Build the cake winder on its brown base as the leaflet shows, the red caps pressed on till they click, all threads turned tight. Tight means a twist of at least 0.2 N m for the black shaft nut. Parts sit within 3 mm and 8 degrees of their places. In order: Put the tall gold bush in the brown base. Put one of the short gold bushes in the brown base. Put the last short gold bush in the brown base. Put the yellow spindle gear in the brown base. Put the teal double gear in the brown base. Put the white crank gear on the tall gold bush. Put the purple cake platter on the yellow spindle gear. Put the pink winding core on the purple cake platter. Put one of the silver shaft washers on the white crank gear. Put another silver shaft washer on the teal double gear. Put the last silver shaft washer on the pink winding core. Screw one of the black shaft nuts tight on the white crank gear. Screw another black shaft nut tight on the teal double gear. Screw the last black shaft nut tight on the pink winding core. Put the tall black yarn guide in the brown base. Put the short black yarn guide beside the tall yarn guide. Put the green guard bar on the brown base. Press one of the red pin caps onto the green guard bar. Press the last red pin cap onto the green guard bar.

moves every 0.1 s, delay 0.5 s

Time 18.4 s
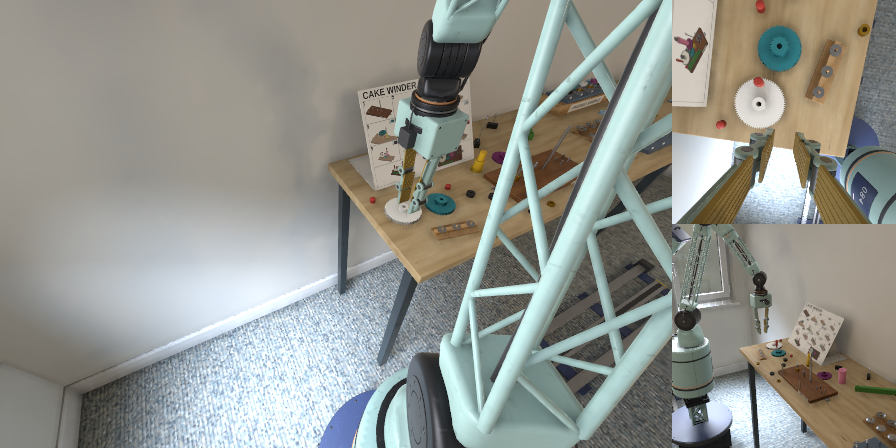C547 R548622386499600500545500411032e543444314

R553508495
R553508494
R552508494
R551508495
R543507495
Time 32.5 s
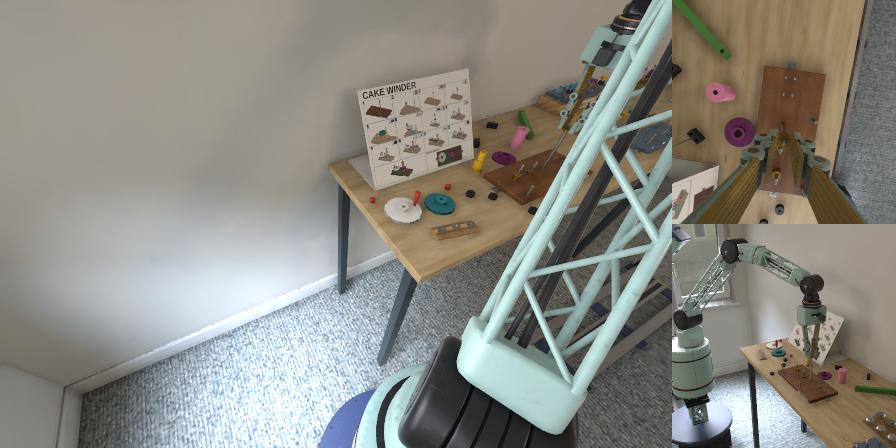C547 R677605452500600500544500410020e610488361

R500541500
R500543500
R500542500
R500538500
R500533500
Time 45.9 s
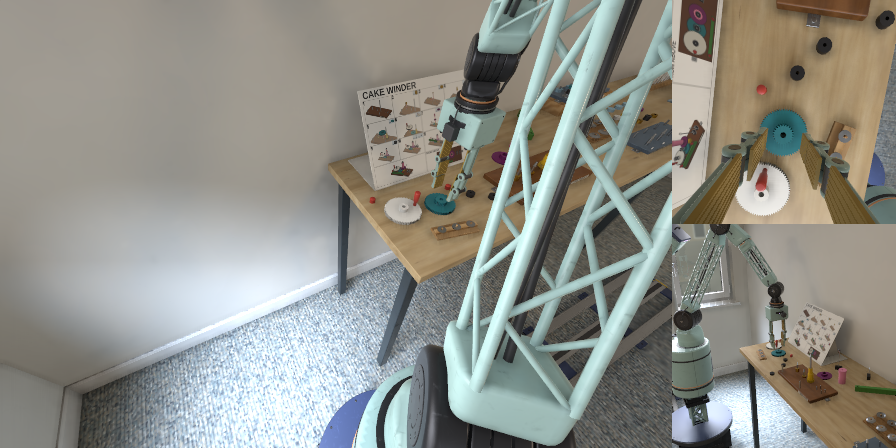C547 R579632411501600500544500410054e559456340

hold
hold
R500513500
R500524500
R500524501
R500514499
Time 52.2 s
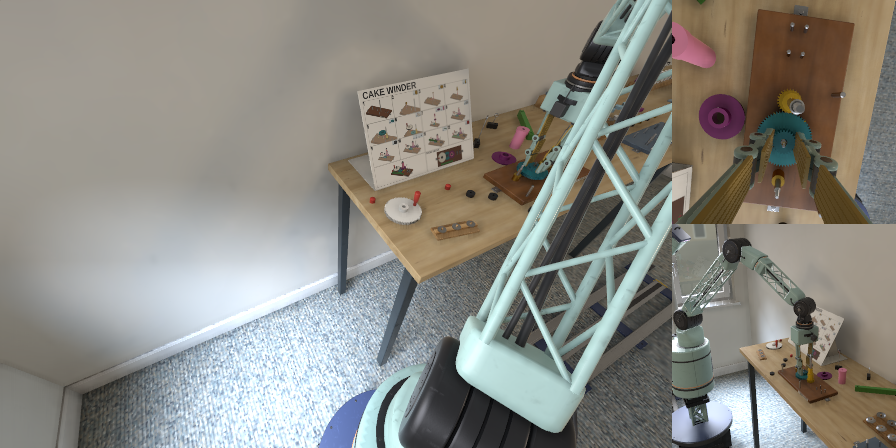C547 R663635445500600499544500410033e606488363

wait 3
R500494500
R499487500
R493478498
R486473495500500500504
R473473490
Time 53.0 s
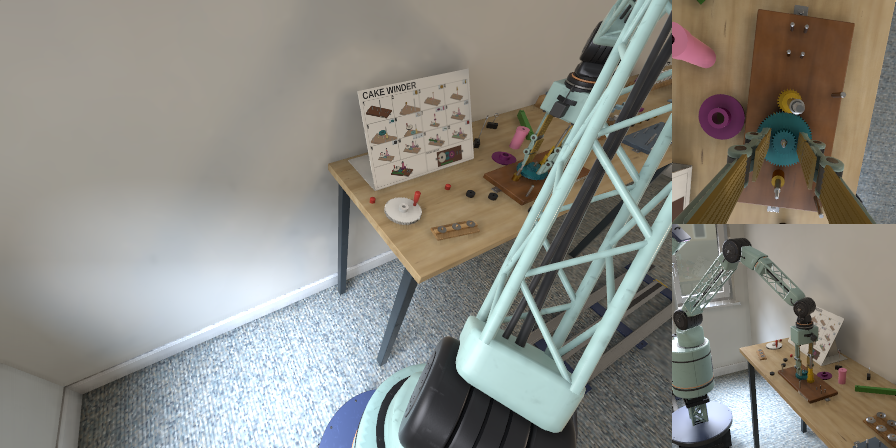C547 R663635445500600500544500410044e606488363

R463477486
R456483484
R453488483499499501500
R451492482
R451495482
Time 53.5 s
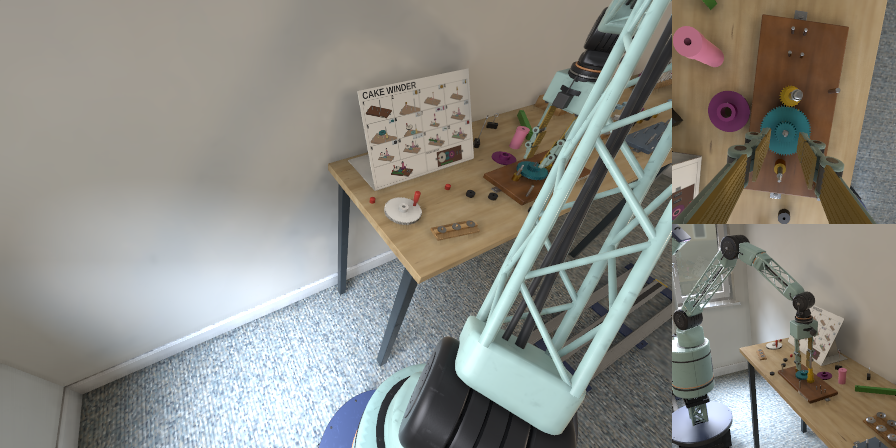C547 R660627444500600500544500410044e603483359

R451497482
R451499482
R451499482
R451500482
R450502482499499502500
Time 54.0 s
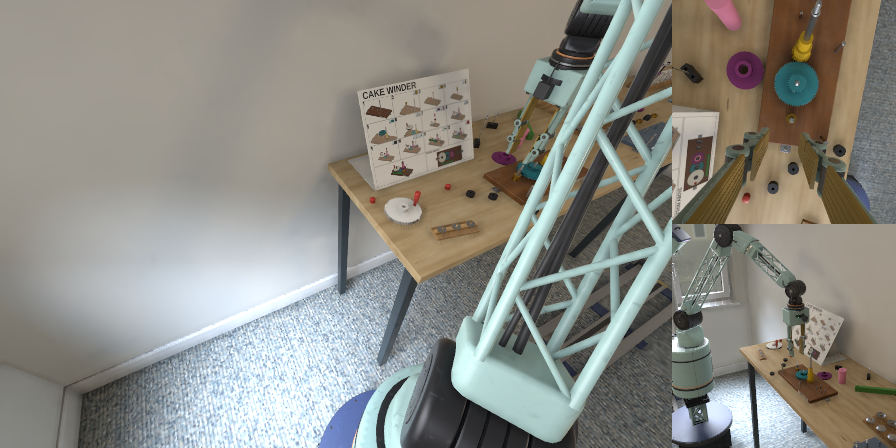C547 R637618436501600501544500410048e587469349

R451503482
R451503482
R451503483
R451504483
R451505482
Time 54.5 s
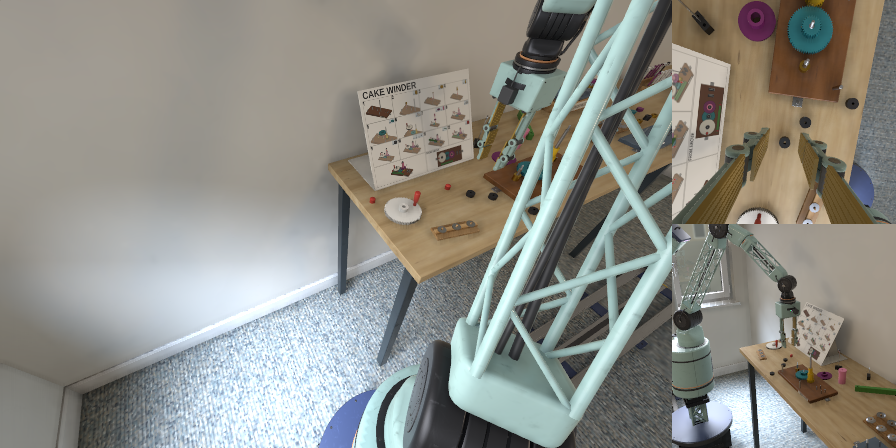C547 R610617426501600501544500410048e572459341

R451506482499499502500
R451507482
R451507483
R452507483
R460507486
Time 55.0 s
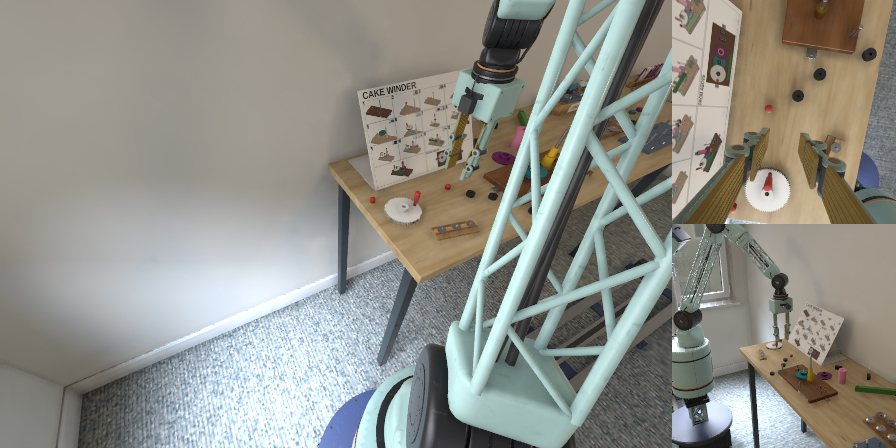C547 R581619416502600501545500411048e556452333

R470506489
R484504495
hold
R500501500
R500500500
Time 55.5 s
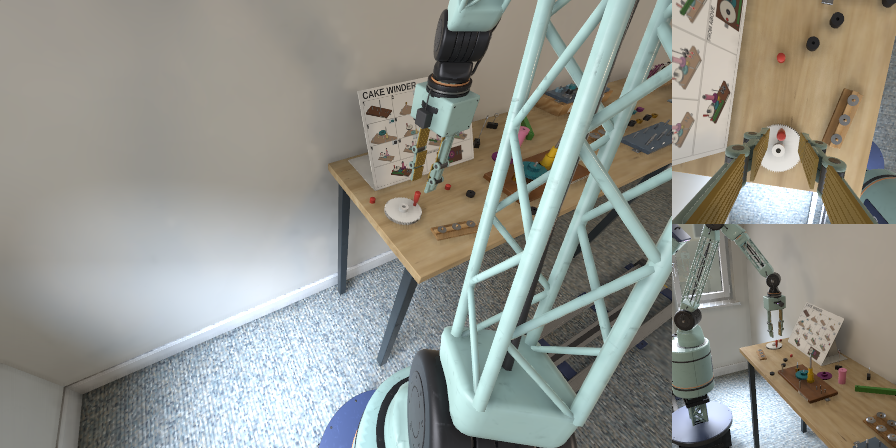C547 R557622407502600501546500411048e547450329

R500502500
R500515500500501500500
R500529500500503500500
R500536500
R500534499
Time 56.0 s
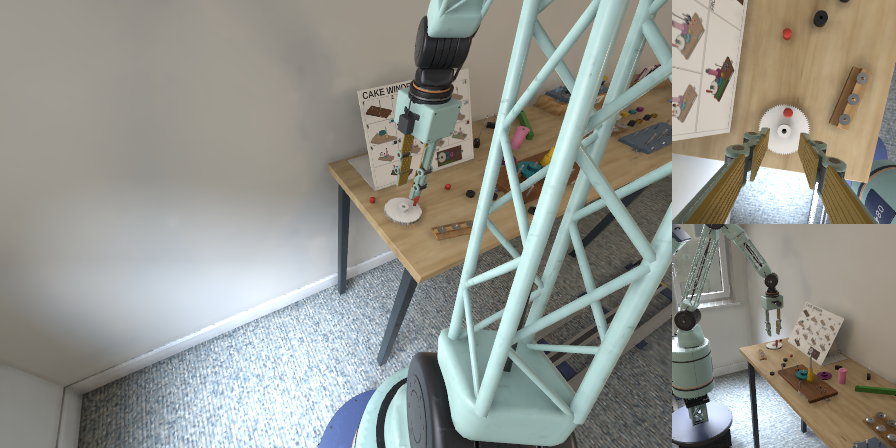C547 R549624404500600500546500411048e544449328

R500525500
R500514500
R500505500
hold
hold
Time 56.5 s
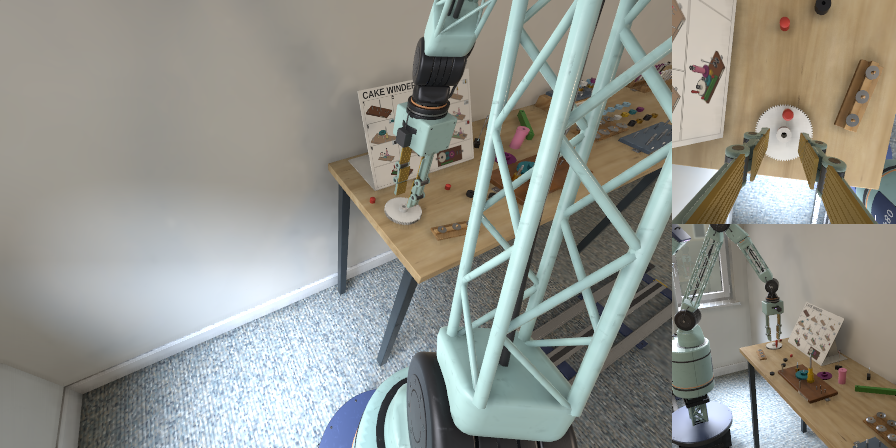C547 R549634404500600499543500410048e544453337

R500499500500500500468
hold
hold
hold
hold
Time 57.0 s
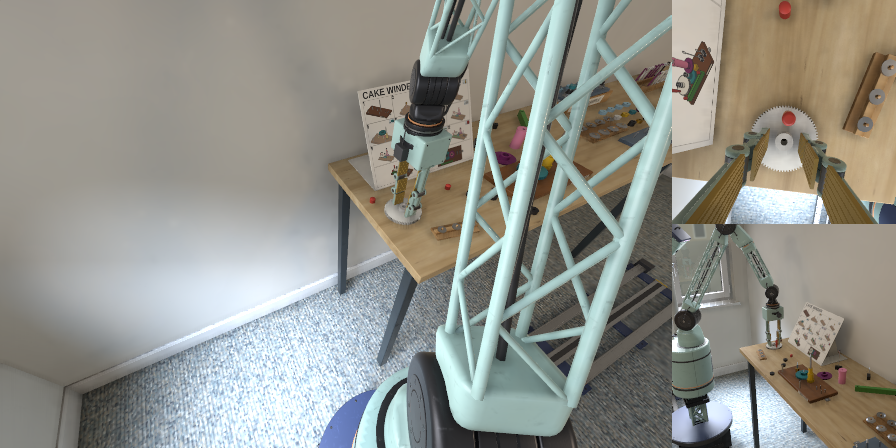C547 R549642404500600500543500410048e545457343

hold
hold
hold
R500494500
R501488500500498500500
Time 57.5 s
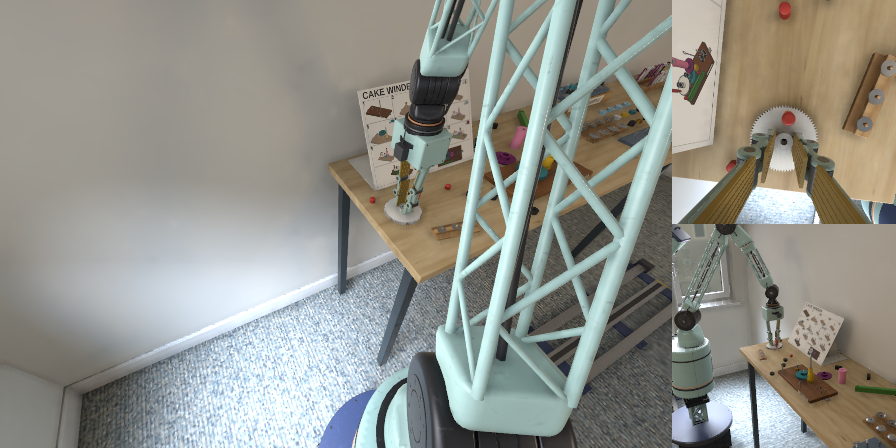C547 R549642404500600500543500410027e545457343

R509480503500491500500
R519476507500483500500
R529476510500475500500
R535481512500469500500
R537485512500467499500
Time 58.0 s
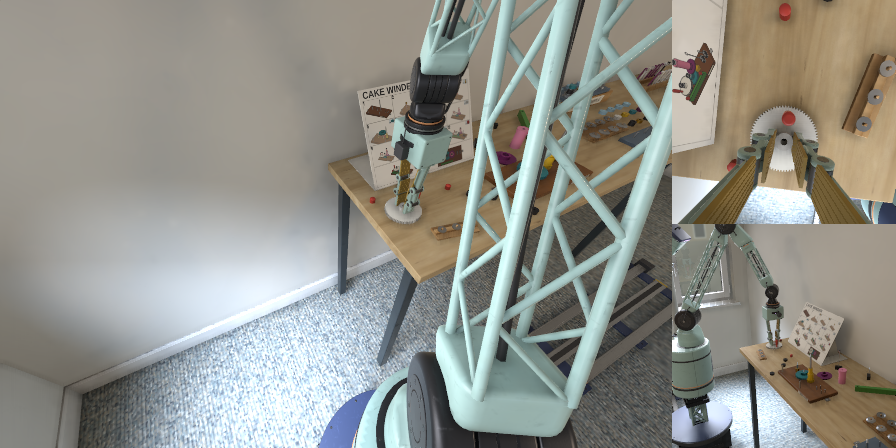C547 R549640404500600500544500410027e545456342

R537486512500466498500
R536488513500466498500
R536489513500467498500
R536491512501467499500
R536491512501466499500
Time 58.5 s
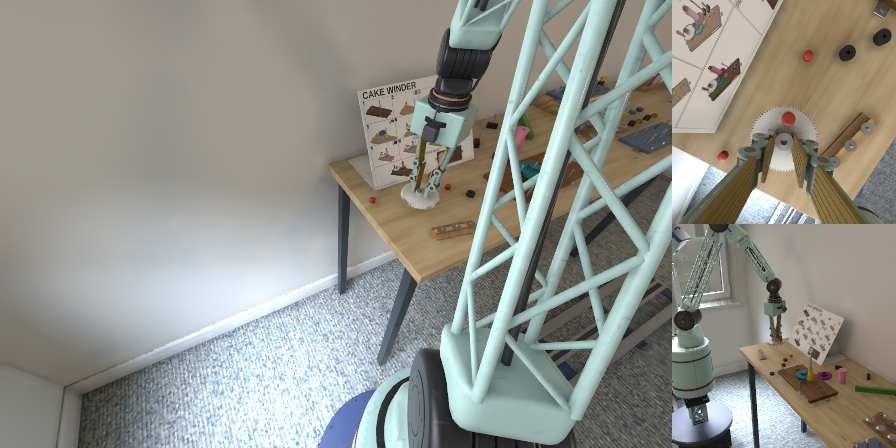C547 R565628410498600500581501442027e552453335

R537492513501466498500
R536492513500467498500
R536493512500467498500
R536494512501467498500
R536495513501466499500
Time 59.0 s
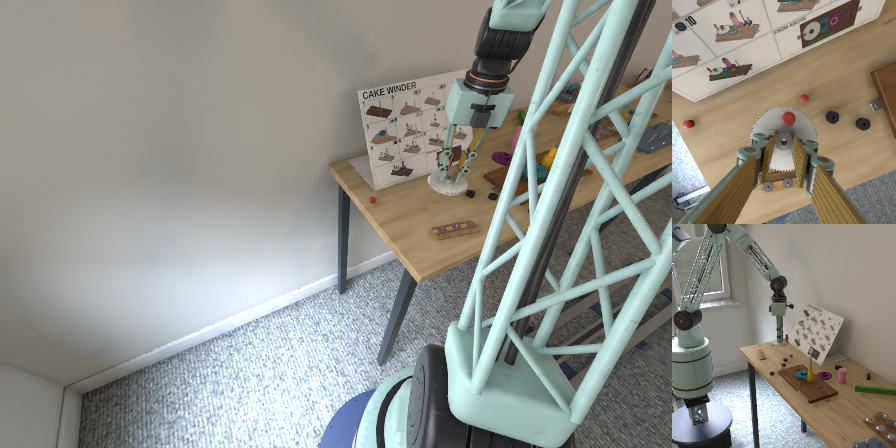C547 R583623416498600500600502495027e559454336

R536495513501466499500
R536496513501467499500
R537496512501467499500
R537497512501467498500
R536499512501466498500
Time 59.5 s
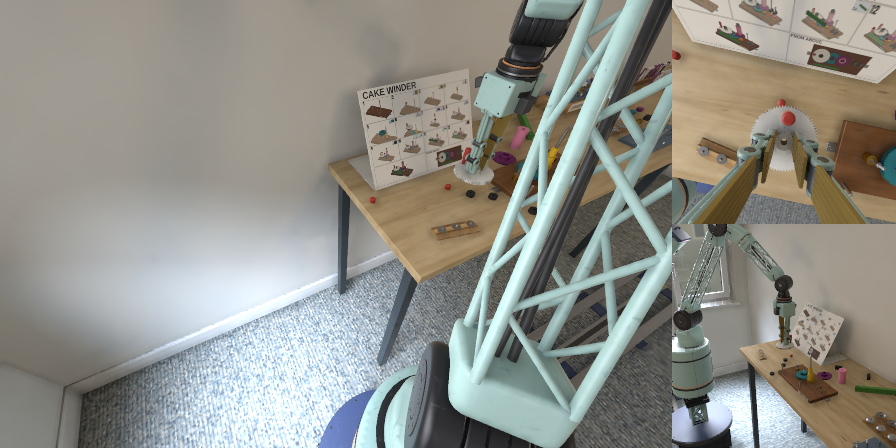C547 R602619422499600499583501556027e568457339

R536500513501466498500
R536501513501467499500
R536504513501467499500
R536506512501467499500
R532509511501471499500
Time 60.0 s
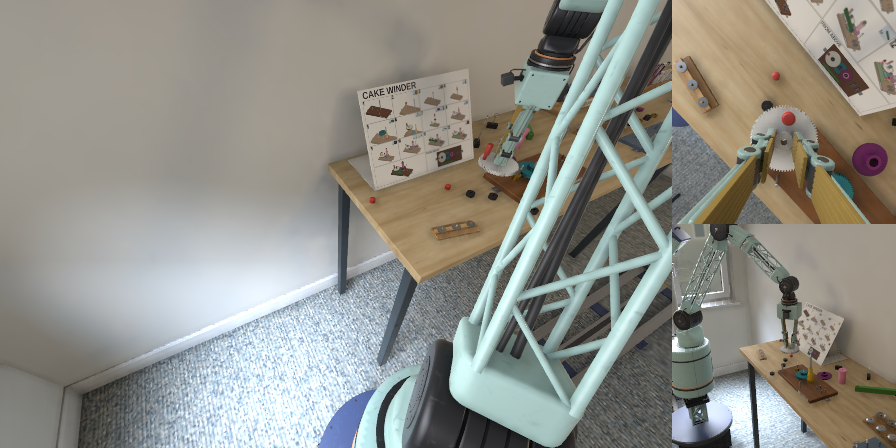C547 R622617429499600499534501594027e579462344

R525510509501477499500
R514506505501487498500
hold
hold
hold
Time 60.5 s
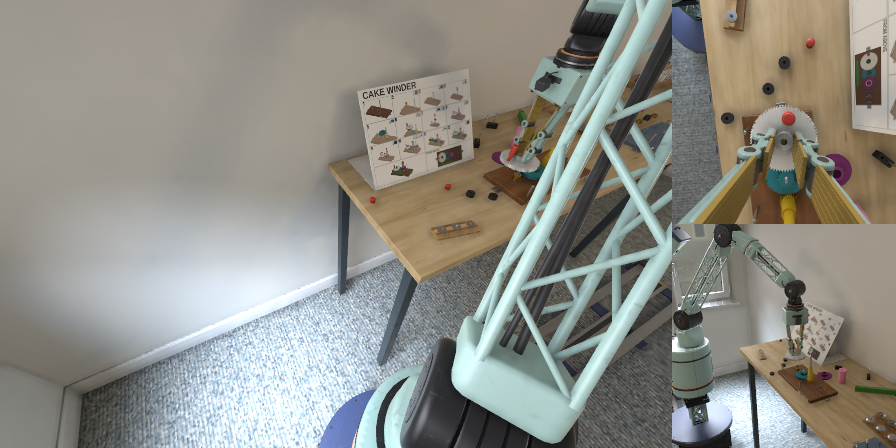C547 R643619436498600499467500594027e592472351

hold
hold
R500505500
R500510500
R500512500
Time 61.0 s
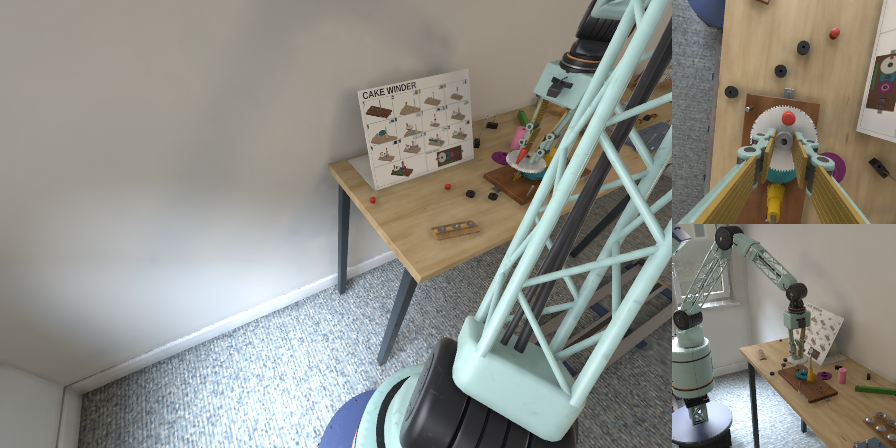C547 R647621437501600500456500590027e594473352

R500510500
R500510500
R500510500
hold
hold
hold
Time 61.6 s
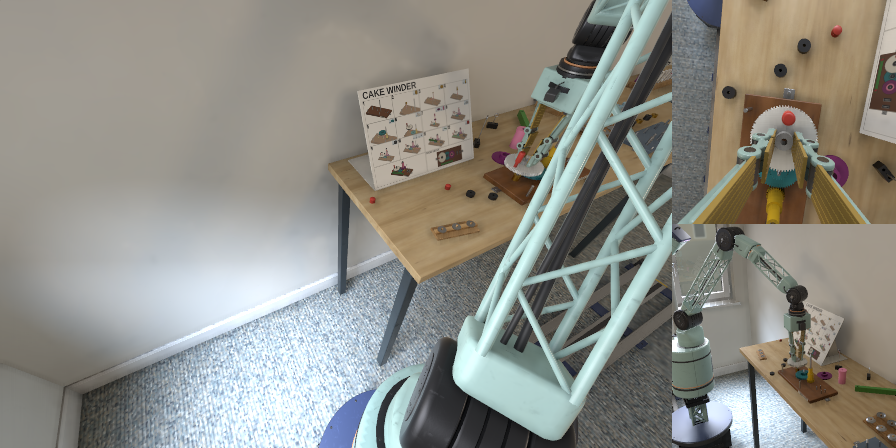C547 R647624437500600500457500590027e594475354

R500500500
R500501500
R500506500
R500510500
R500510500
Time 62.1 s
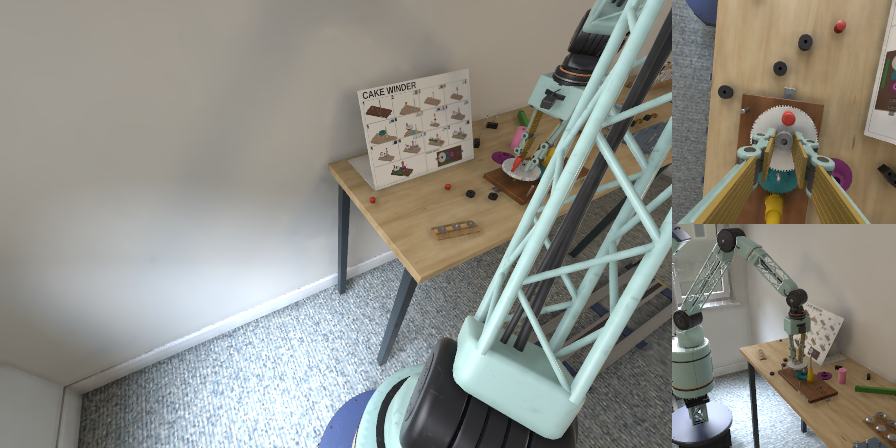C547 R647628437500600500457500590027e595476355

R500507500500500500511
hold
R500501500
hold
hold
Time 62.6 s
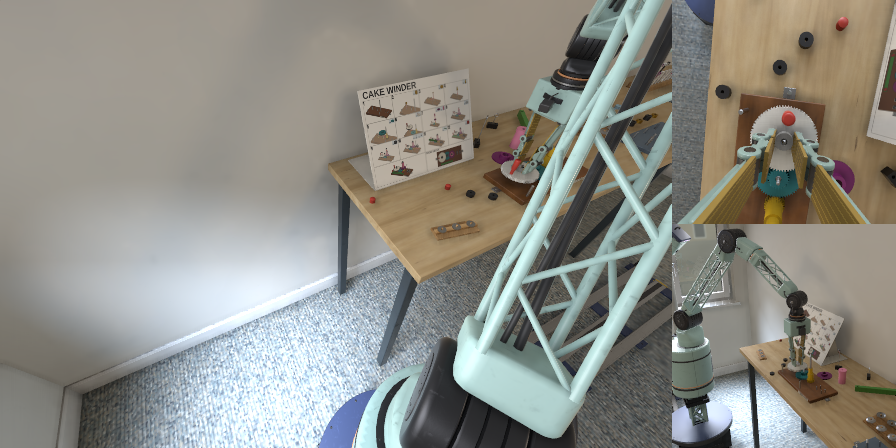C547 R647632437500600500457500590027e596477357

hold
R500494500
R500487501
R501478505
R502474511
R504478522
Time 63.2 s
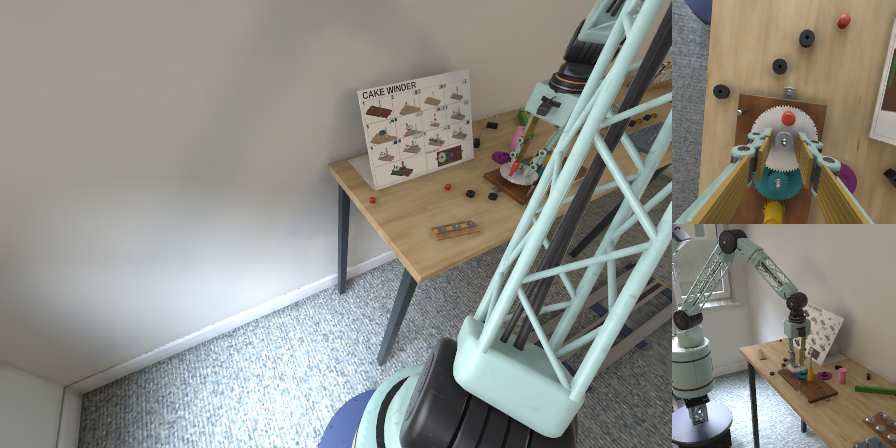C547 R647633437500600500457500590038e596478357

R506487533500499500518
R508501543
R509510548500500500500
R509519550
R508524546
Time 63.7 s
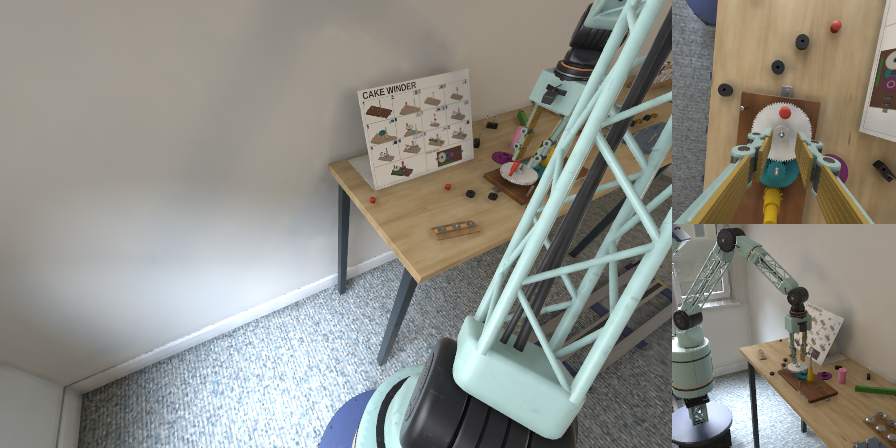C547 R647624440500600500457500590038e595476355

R507524536
R505521526
R502512514
hold
R500500500
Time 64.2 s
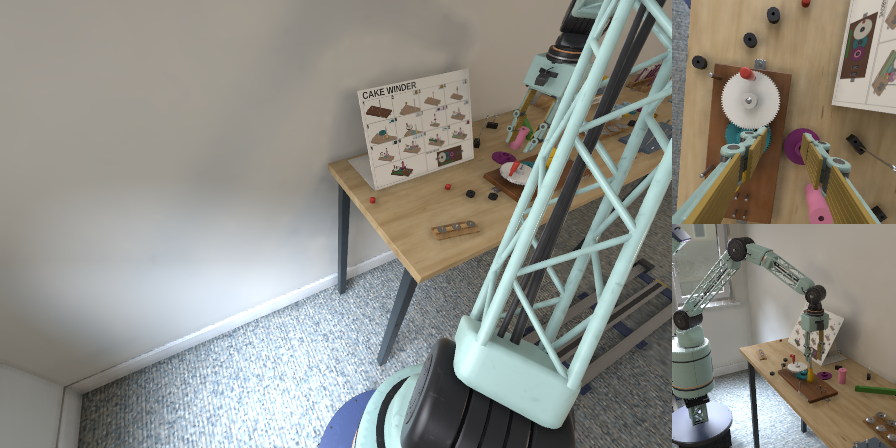C547 R652625464500600498456501590056e600494374

hold
hold
R500500500
R500506500
R500515500
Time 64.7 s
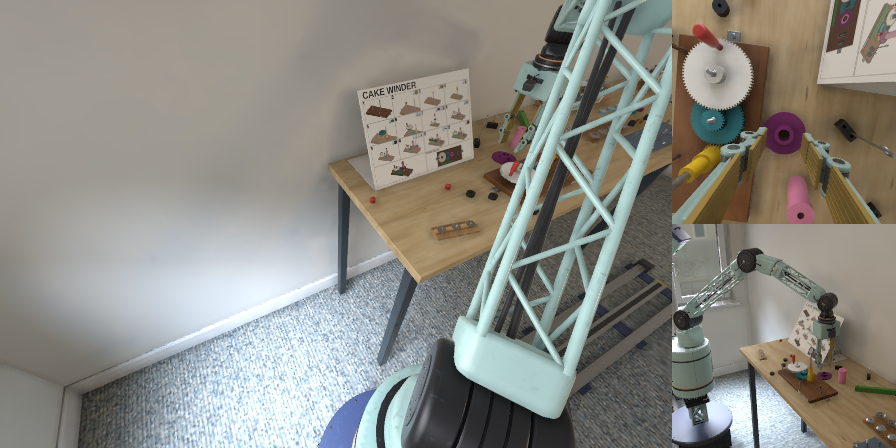C547 R654632473500600499456501590056e601501379

R500521500
R500521500
R500516500
R501511501
R501506501
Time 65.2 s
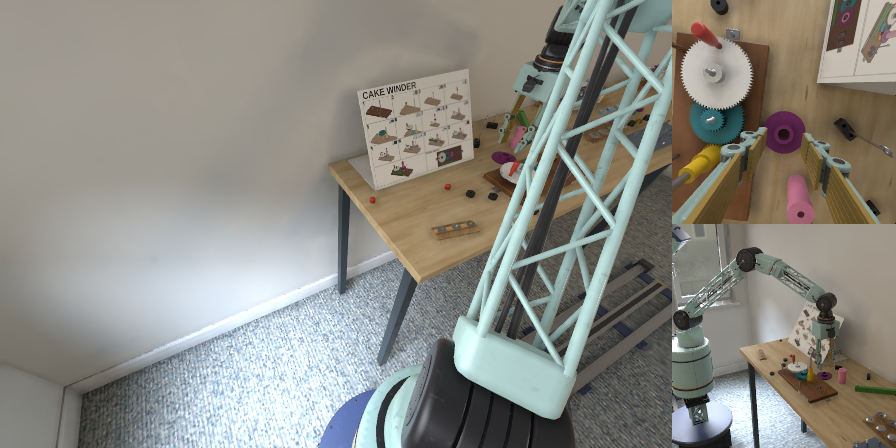C547 R654634473500600500456500590056e602502379

R500503500
hold
hold
R500500500500500500468
hold
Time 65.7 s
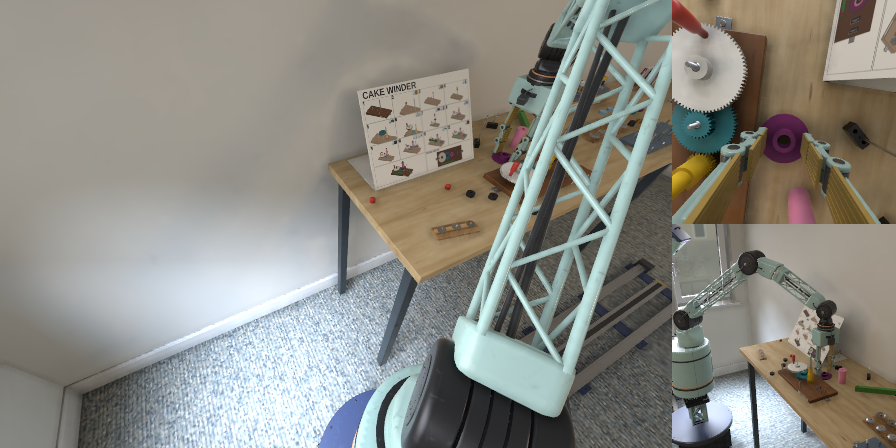C547 R654642473500600500456500590056e603505381

hold
hold
hold
hold
hold
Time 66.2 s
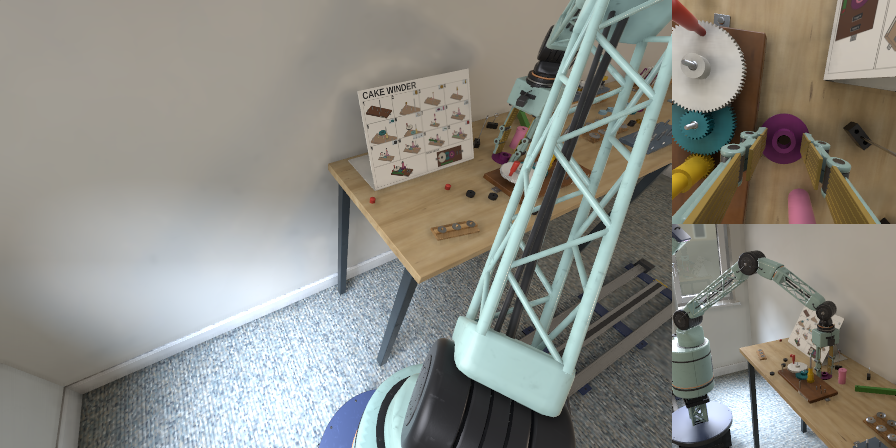C547 R654643473500600500456500590053e603505381

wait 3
R500494500
R500486500
R500472500
R501462500
R501454498
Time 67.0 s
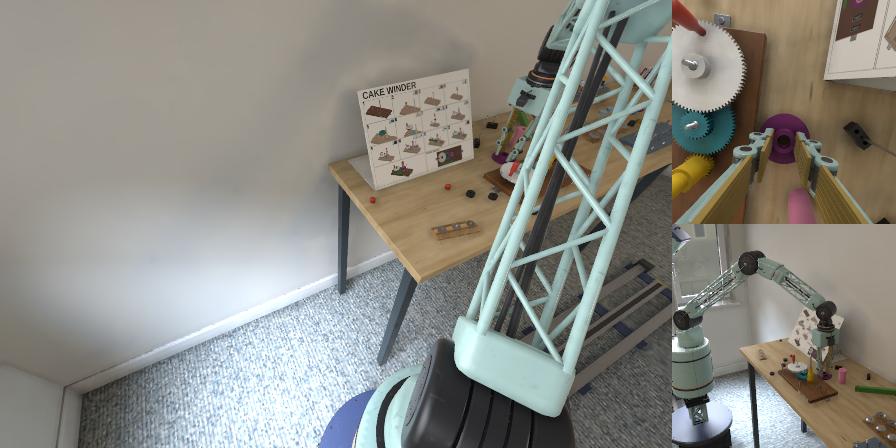C547 R654643473500600500456500590034e603505381

R503452497
R505450496
R508451494
R511453490
R516456486
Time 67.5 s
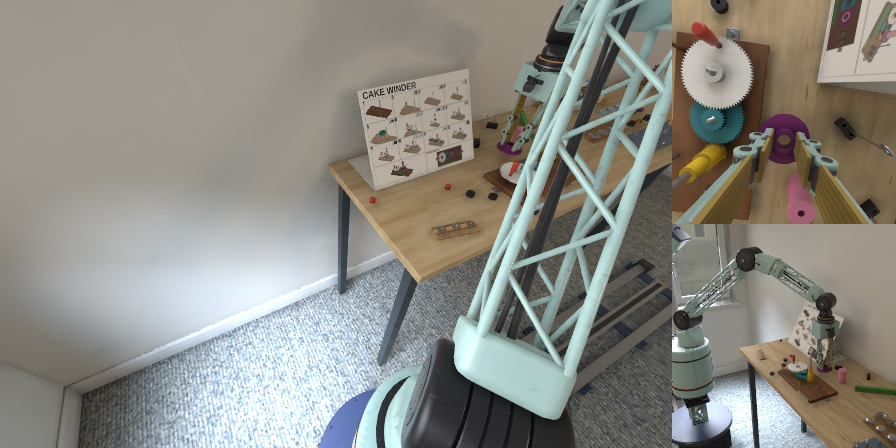C547 R654630473501600500456500590034e601500378

R522463481
R526473477
R530486474
R532497471
R528508475
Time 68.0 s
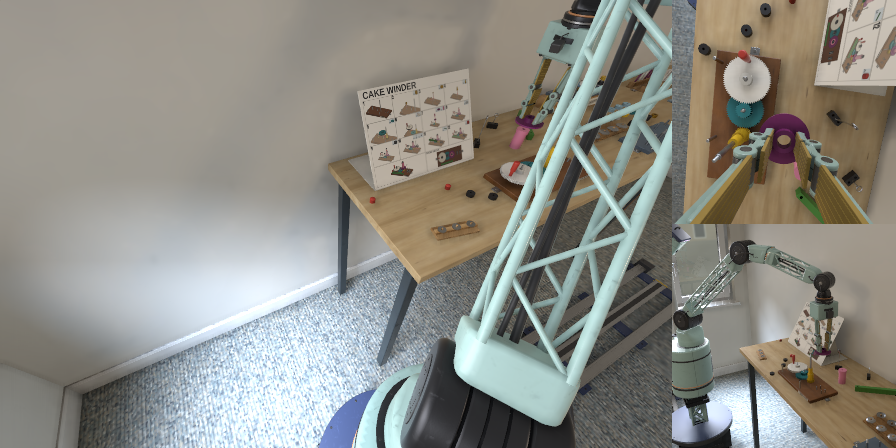C547 R658603469501600501456500590034e600491371

R521510482
R511508491
R503503497
hold
hold
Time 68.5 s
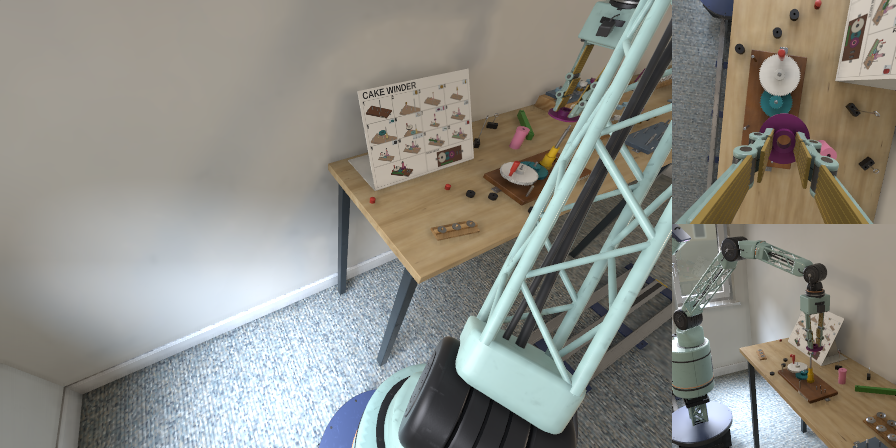C547 R673594456500600501456499590034e606486361

R500511500499500501500
R501524500499500503500
R503535502498500506500
R503536502497500508500
R504534502497500507500
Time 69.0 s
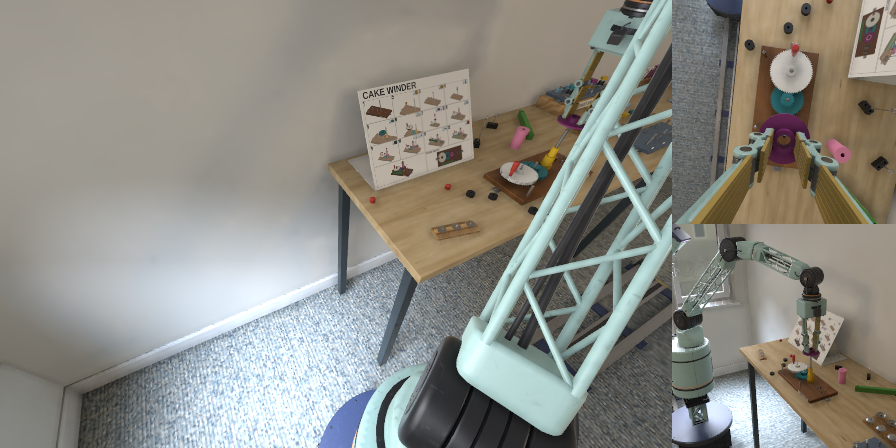C547 R677597452500600500456500590034e609486359

R503528501497500506500
R502518500
R501510500
R498503499
R497501499
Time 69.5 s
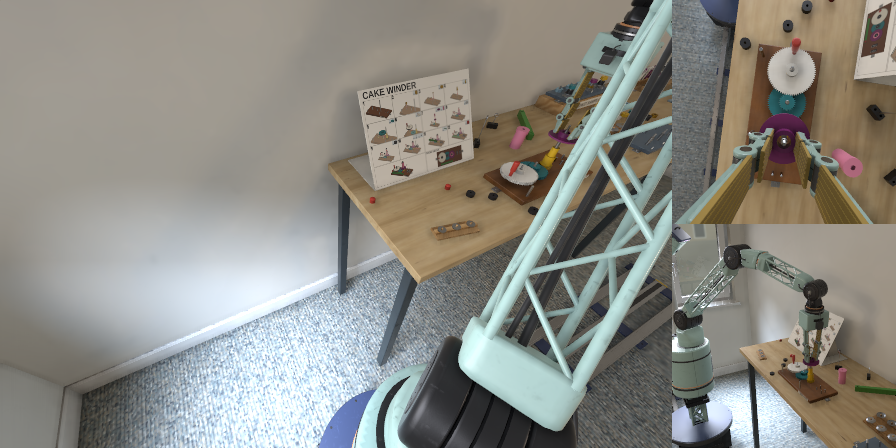C547 R678611453491600496456500590034e615495365

R497501499
R498501499
R498501499502500496500
R498501499504500492500
R498501499504500491500
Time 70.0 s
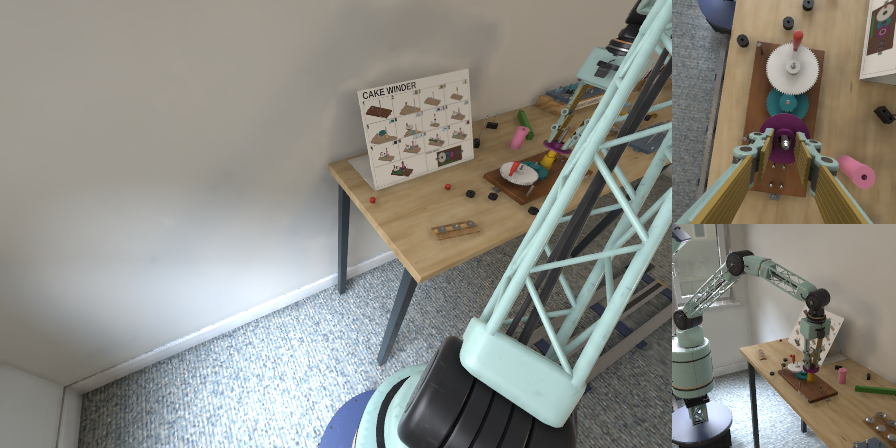C547 R678618453488599494456500590034e619502368

R499502499504500493500
R500502500502500496500
hold
hold
hold
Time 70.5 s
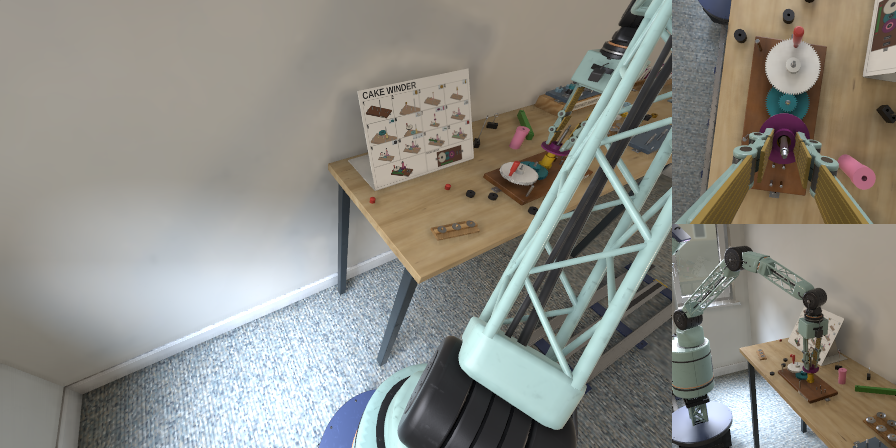C547 R677619452495600497456500590034e616497366

R500507500
R500515500
R500516500
R500510500500500500511
R500504500
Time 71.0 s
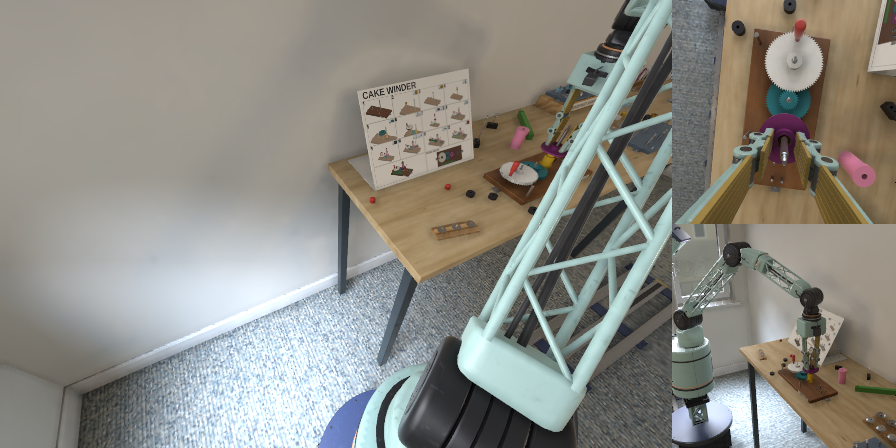C547 R677620452500600500456500590034e612492364

hold
hold
hold
hold
hold
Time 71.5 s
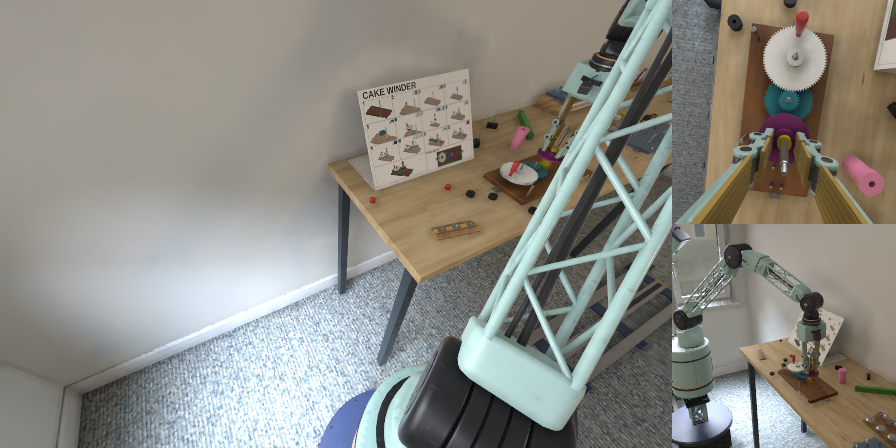C547 R677626452500600500456500590034e613494365

hold
R500494500
R500486500
R500473500
R500462501
R499453503
R499451507500500500500
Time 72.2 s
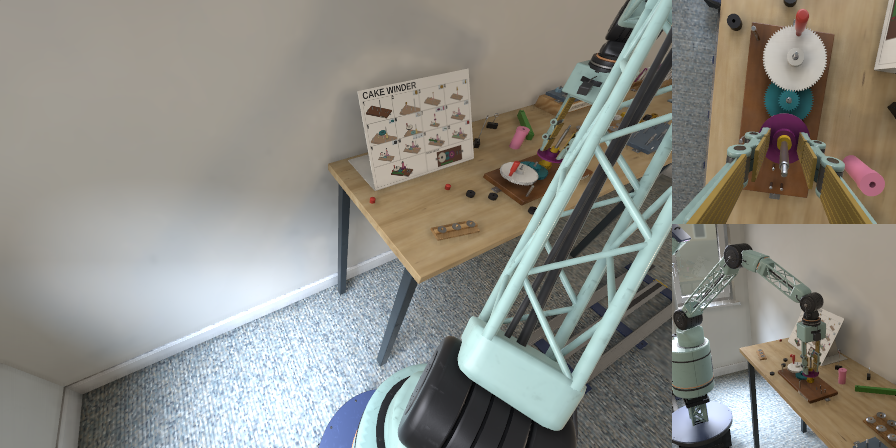C547 R677626452500600500456500590045e613494365

R498458513
R498466519499500500516
R497480527
R496494533
R496510539
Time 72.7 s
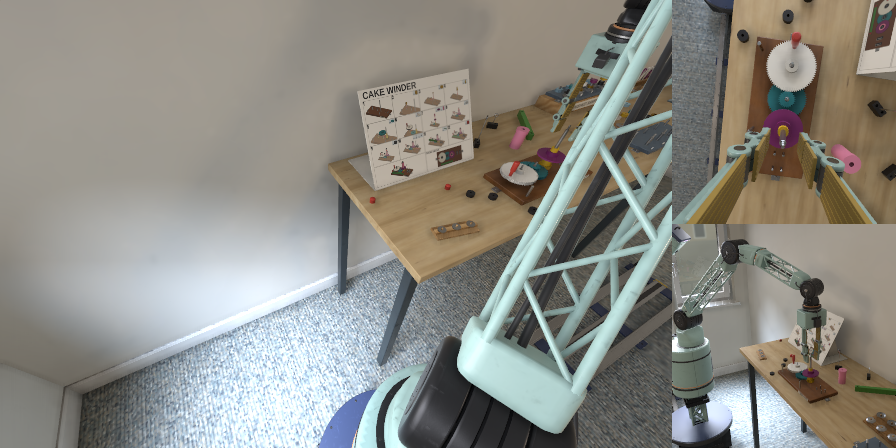C547 R677607453500600500456500590045e610489362

R495522543
R496532542
R496536539501500500500
R496539536
R496540533
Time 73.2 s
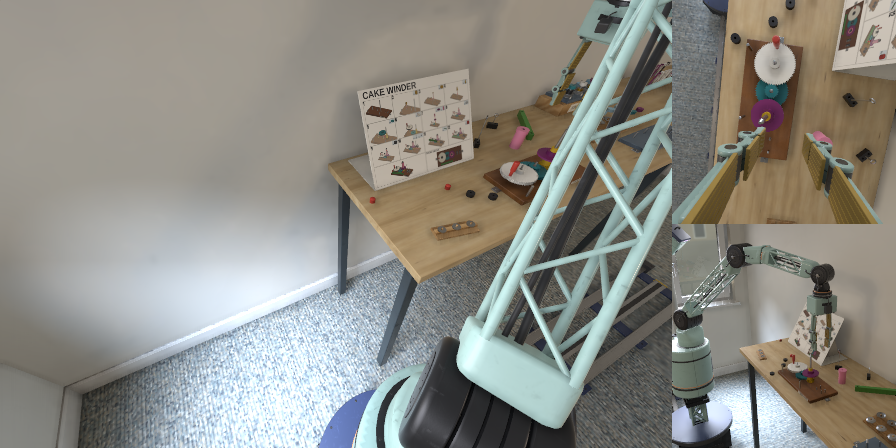C547 R675594466500600499456501590061e609494368

R497536526
R498528518
R500515509
hold
R501500500
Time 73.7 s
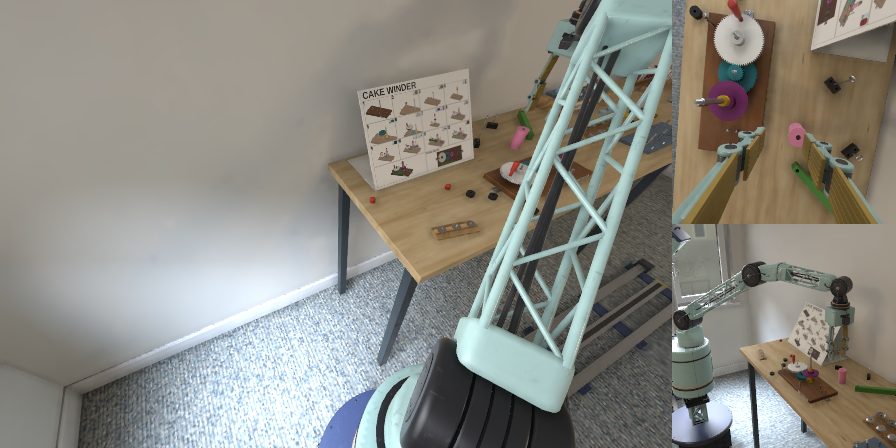C547 R673613489500600498456501590061e613523389

hold
hold
hold
R500510500
R500520500
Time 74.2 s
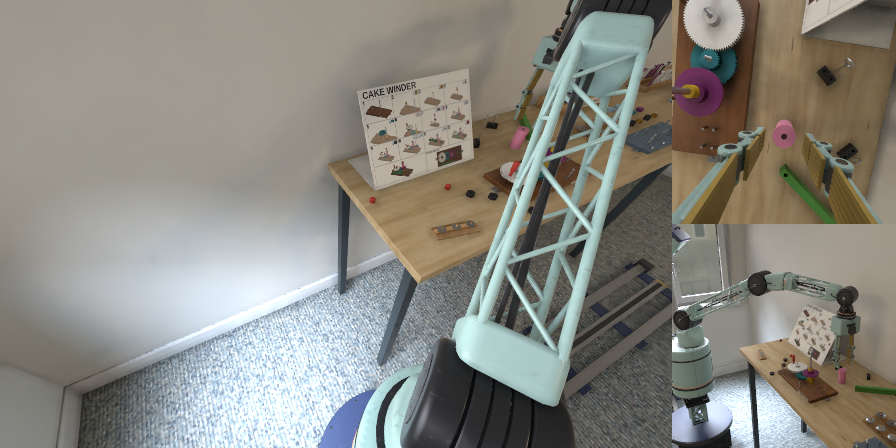C547 R672621494500600499456501590061e613530393

R500523501
R500517501
R500512500
R500508500
R500503500
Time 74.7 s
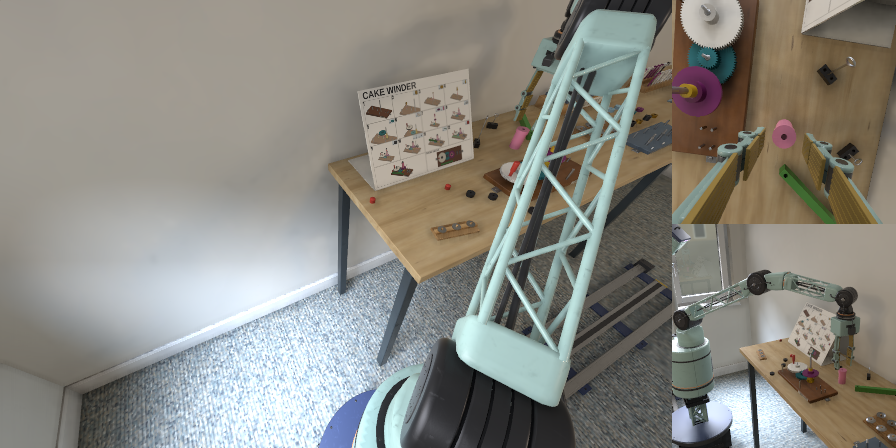C547 R673623494500600500456500590061e613529392

R500501500
hold
R500500500500500500468
hold
hold
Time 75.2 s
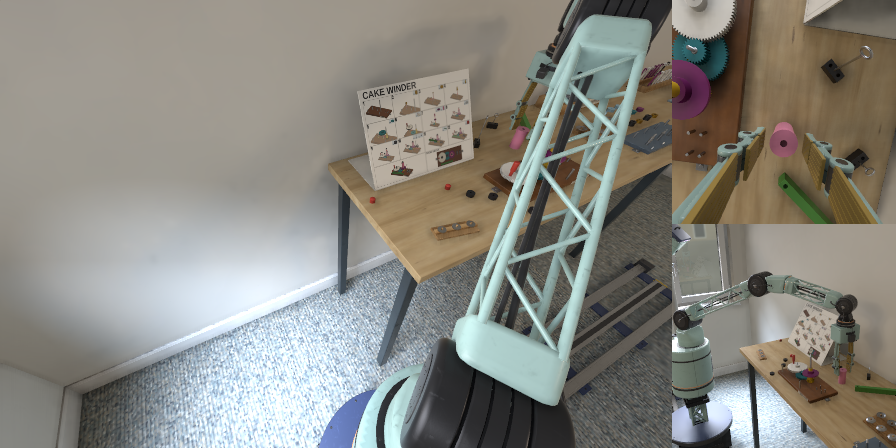C547 R673631494500600500456500590061e614531393

hold
hold
hold
hold
hold
R500494500
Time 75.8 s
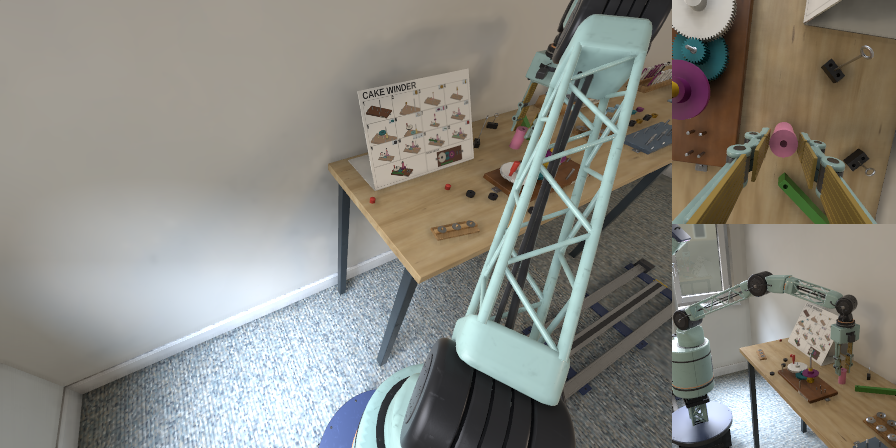C547 R673631494500600500456500590040e614531393

R500486499
R500473496
R501463493
R502457487
R502456481
R502455476
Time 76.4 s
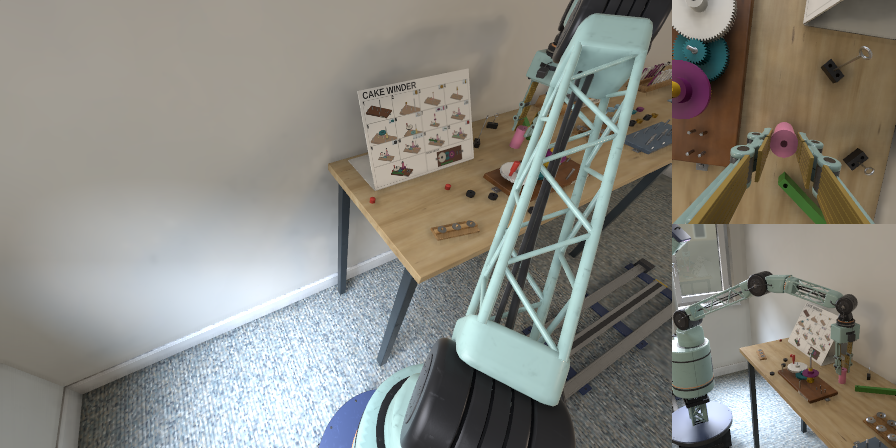C547 R672628494500600500456500590039e613530392

R503457474
R503459471
R504461468
R504463465
R504468463
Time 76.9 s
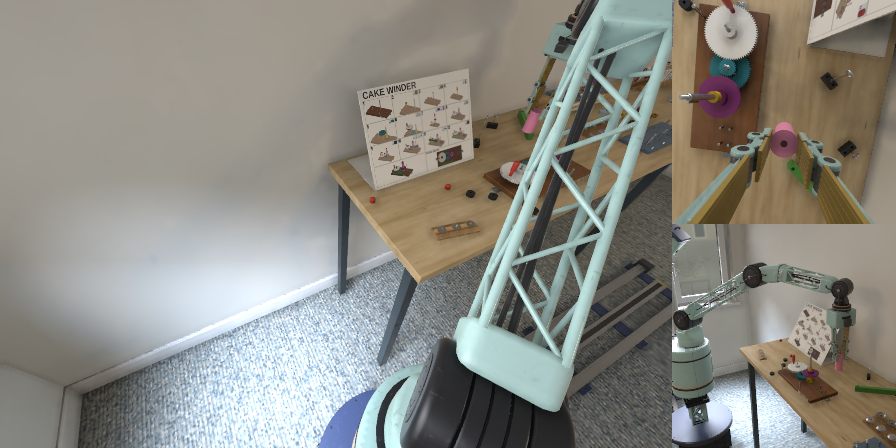C547 R673609487500600501456500590039e612520387

R504477461
R505486460
R504497467
R503505475
R502506487
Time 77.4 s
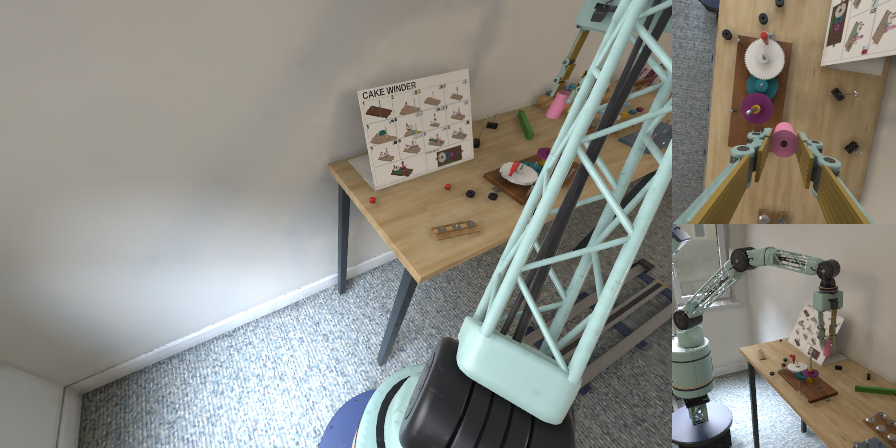C547 R675588470500600501456499590039e610499373

hold
hold
R500501500
R500502499
R500510500
